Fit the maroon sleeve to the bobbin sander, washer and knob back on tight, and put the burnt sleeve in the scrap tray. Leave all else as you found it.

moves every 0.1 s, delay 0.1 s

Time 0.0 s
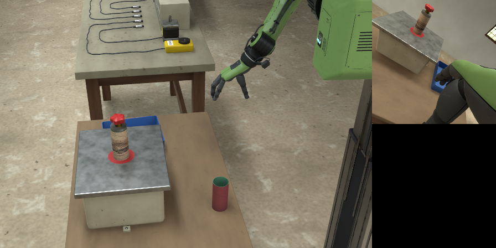C533 R540719629500600500400500495096t515488623i521606624m504606625r487607622e603626676

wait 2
Ri501500500r500489501
Ri502500500m501500500r500458494
Rm502500500r502437467
Rm502500500r503452448
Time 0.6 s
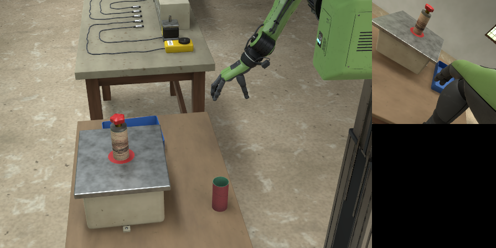C533 R540719629500600500400500495096t515488623i523605624m505606625r487574619e604626676

Ri501500500r502481459
Rr501497481
Rr500499493
Rt500501500i500499500m500499500r500500495
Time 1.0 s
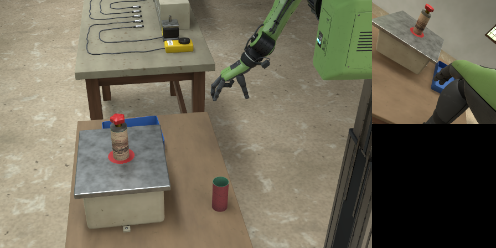C533 R540719629500600500400500495096t515488623i524605624m506606625r490540570e604626676

R496499497498501503500t500509501i500488501m500491500
R489497494494504507500t500511501i500485501m500488500
R481495491491507511500t500513501m500488500
R474493486490511515500t500505500m500495500
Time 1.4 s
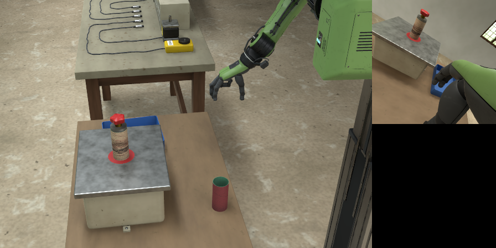C533 R536718627493600494400493499081t515498624i524592625m506596625r490540566e608631675

R468492482490513516500t500504500m500495500
R464492479491514516500t500506500i500497500m500497500r500500499
R459492476493514513500t500502500i500499500r500501500
R453491473494514510500r500500501
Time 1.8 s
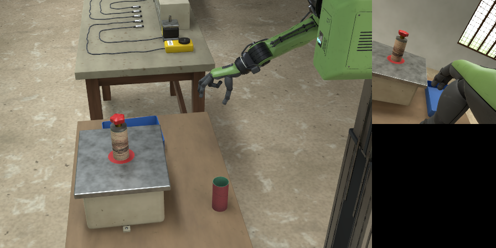C533 R521714619468594484406472521069t515505624i524589625m506590625r490540566e623660660

R448490471497511506500i500501500r500500501
R444488470499508501500
R442486469501504495500
R442486469504499491500
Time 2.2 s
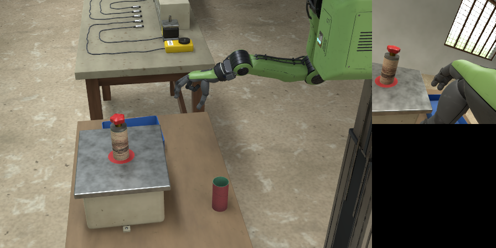C533 R498710606461591486412468535070t515504624i524589625m506590625r490540567e612690627

R442486470506494487500
R442485470507489484500
R443485470508486483500
R446486471508483484500
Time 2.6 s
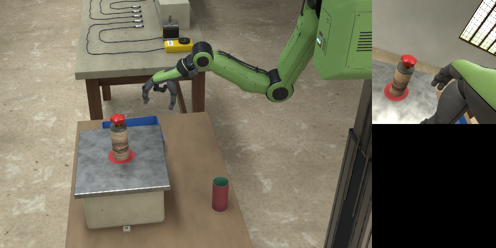C533 R473704593483598491404485522071t515504624i524589625m506590625r490540567e576693602

R456488476507484489500
R468490483506487494500
R482494490503492497500
hold
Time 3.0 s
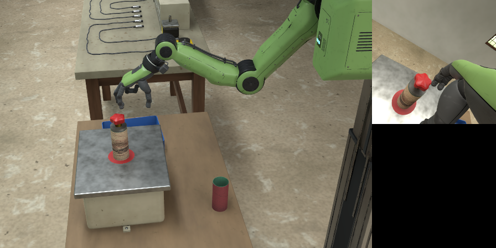C533 R457700584500600500400500500071t515504624i524589625m506590625r490540567e550680592

R499500500
R500500501500500501500
hold
R500500500 B505500502
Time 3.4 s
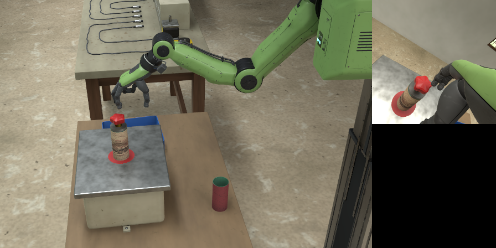C533 R456700584500600500400500499071t515504624i524589625m506590625r490540567e548678591

B517500507
B528500512
B529500512
B518500509
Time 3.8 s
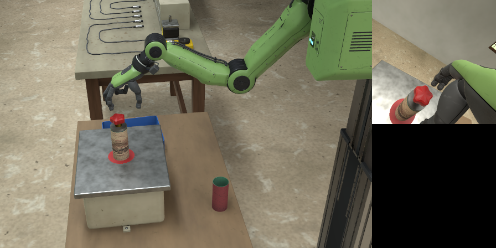C533 R448699579500600500400500497071t515504624i524589625m506590625r490540567e541678589

hold
hold
hold
hold
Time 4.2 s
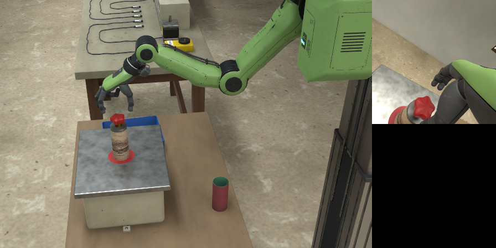C533 R445699577500600500400500495071t515504624i524589625m506590625r490540567e535678588

hold
hold
hold
hold
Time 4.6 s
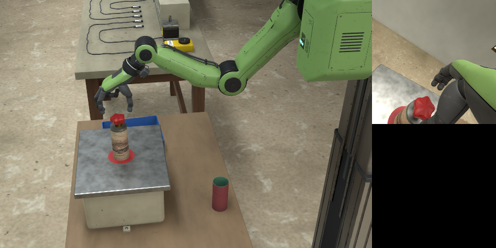C533 R443700577500600500400500496071t515504624i524589625m506590625r490540567e535678588

hold
R499501500499502500500t500501500i500499500m500499500
R498503501492512500500t500503500r500500499
R499504503484523501500t500510500i500495500m500495499r500500498
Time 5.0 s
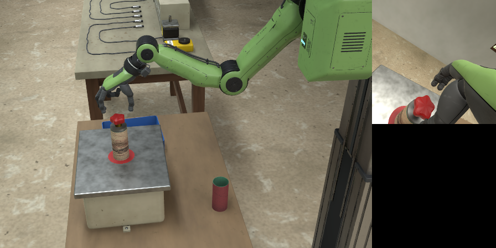C533 R444700577500600498400500499070t515505624i524589625m506589625r490540567e536678588

R502508503479529504500t500503500i500499500m500498500r500500499
R503513504477530507500t500509500i500495500m500495500r500500499
R503516504476528510500t500496500i500501500m500500501r500500501
R503517503478524511500t500496500i500501500m500501500
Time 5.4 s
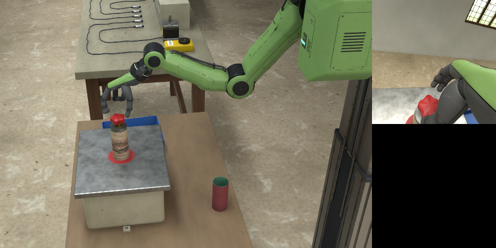C533 R444704578485594469409499541057t515513624i524585625m506585625r490540565e541683590

R503514502482517510500
R503510501487511508500
R502505501493506505500
hold
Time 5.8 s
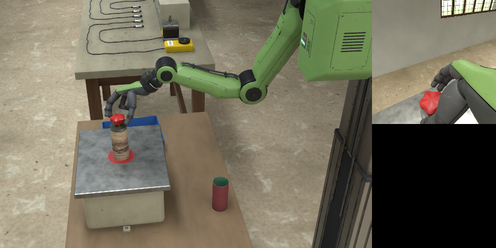C533 R444709578464581453421500561064t515508624i524586625m506587625r490540566e552689593

hold
hold
hold
R500500500t500504500i500496500m500496500
Rt500512500i500488500m500488500
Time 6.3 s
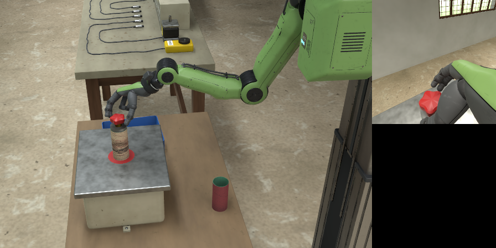C533 R444709578463580453421500561064t515508624i524586625m506587625r490540566e553690593

Rt500512500i500488500m500488500
Rt500506500i500494500m500493500
Rt500506499i500498499m500498499r500500499
Rt501519496i499493498m500493497r500500497
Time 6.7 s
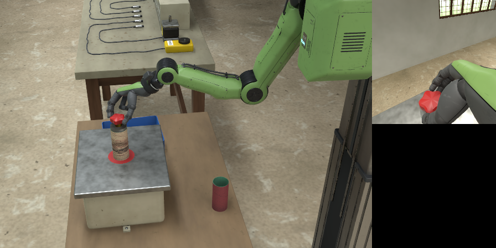C533 R444709578463580453421500561045t515516625i524575626m506576625r490540566e553690593

Rt503530492i499487497m500487496
Rt503530491m500487496r500500497
R499500500503498499500t503532491i498484497m500484496r500500497
R496498499515487492500t503531491i498484497
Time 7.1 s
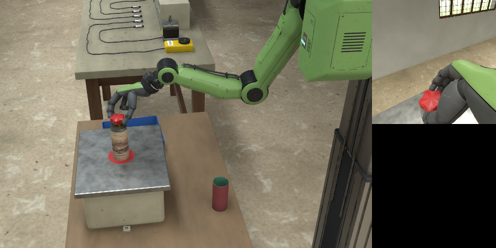C533 R444709578464581453421500561041t515519624i524574625m506575624r490540562e553690593

R494497497526475485500t502530492i498485497m500485496r500500497
R494498496530468486500t501528492i499487497m500488496
R496499495530463490500t500524494i499489498m500490497r500501497
R498499495529461494500t500521495i499491499m500492498
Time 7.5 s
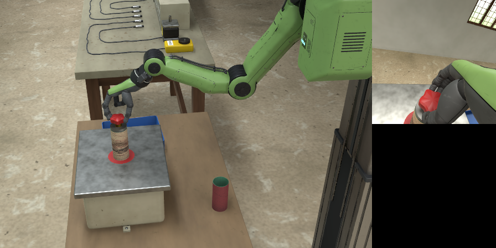C533 R444709577493597479404499526040t516518624i524573625m506573625r490540559e543684590

R499500495529460499500t500519496i499492499m500493498r500501498
R501501495528460504500t500518497i499492499r500501499
R502501495528460508500t499517497i499492499m500494498r500501499
R504502496528462513500r500501499
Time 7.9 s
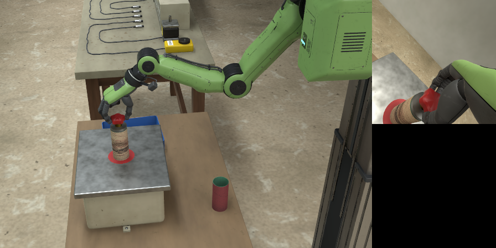C533 R444709577492598519406499466041t516518624i524574625m506574625r490542557e538681587

R505503497526467516500t500513497i500494499m500495498
R503502498517480511500t500504500i500498500m500498500
Rt501499500i500501500m500501500r500499501
Rt500498500i500502500m500502500
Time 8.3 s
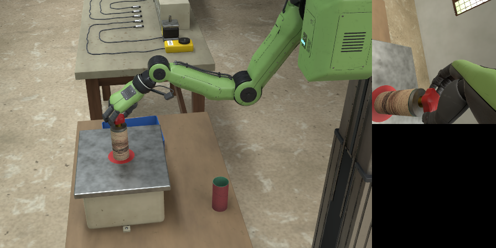C533 R444709577464585539426500433043t515517624i524575625m506575626r490543556e546686584

Rt500497500i500503500m500503500
Rt500496500i500504500m500504500
Rt500492500i500507500m500508500r500499504
Rt500494500r500499505
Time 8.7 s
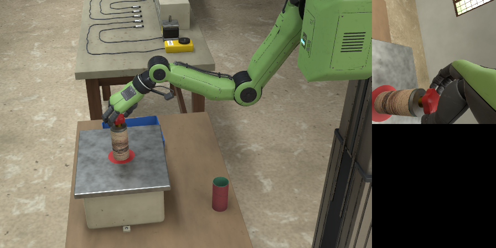C533 R444709577465585539426500433051t515513624i524579625m506579626r490542557e547686584

Rt500497500r500499506
Rr500499505
R500498500499501499500i500501500r500500504
R499488501492509497500
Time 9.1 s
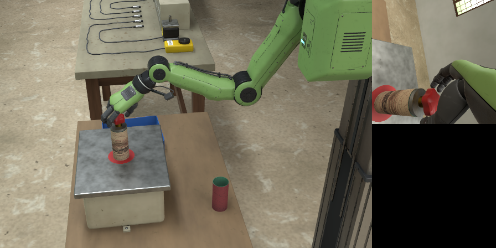C533 R444709577465585539426500433061t515509624i524584625m506584626r490540564e546686584

R500478504484518494500r500500501
R507480510481525491500
R516489517480529489500
R522496522481533487500
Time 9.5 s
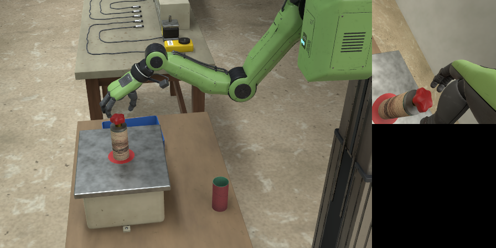C533 R447702579484595526409496458061t515509624i524584625m506585626r490540566e542683586

R524499524483534485500
R521500520487529487500
R515500515492522490500
R508501509496512494500
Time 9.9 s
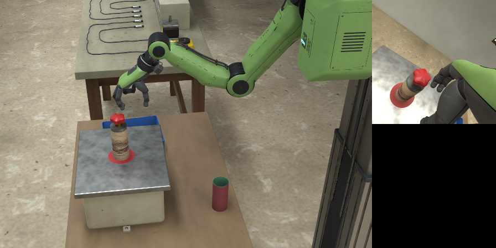C533 R457702587510599504400510502061t515509624i524584625m506585626r490540566e542683593

hold
R500500500500500499500
hold
R500500500
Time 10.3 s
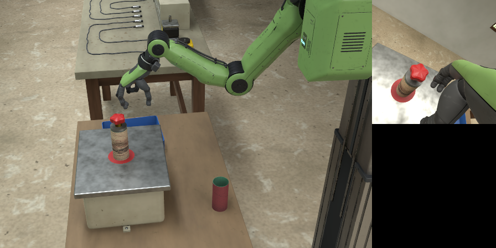C533 R459702588514599501401514509061t515509624i524584625m506585626r490540566e541683595

Rt516507501i500510499m500504500r500500501
Rt543531494i501528494m500516501r500499516
Rt552554477i502545483m499540496r497525547
Rt534569460i502541479m499553484r493577546
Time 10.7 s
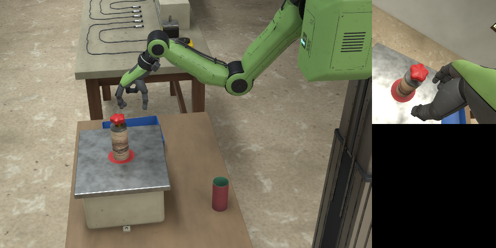C533 R459702588514599501401514508059t548527623i525605622m506597627r490538578e541682595

Rt500565456i501524483m498541482r493597515
Rt484541472i500510491m499521486r496575481
Rt486518488i500506494m499508493r500524487
Rt492504499i501500500m500496504r500504496
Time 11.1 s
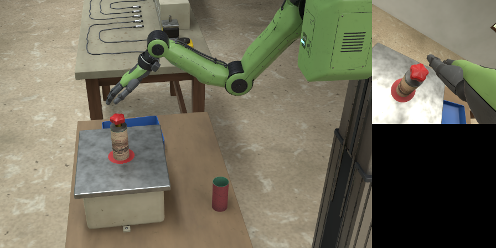C533 R459702588514599501401514508028t562600576i526639602m504646609r483639604e541682595

Rt495493509i502491508m500449520r501478513
Rt489485516i502478517m501403497r504425510
Rt482480516i502475517m501408454r507403471
Rt479485511m500451442r506432440
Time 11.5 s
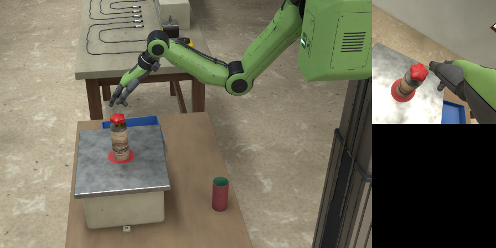C533 R459702588514599501401514508000t550591588i528625614m506565617r486582619e541682595

Rt486491505i500491505
Rt494497500i500495502r500500479
Rt499497500m500501494r500501495
R500501500t500498500i500499500
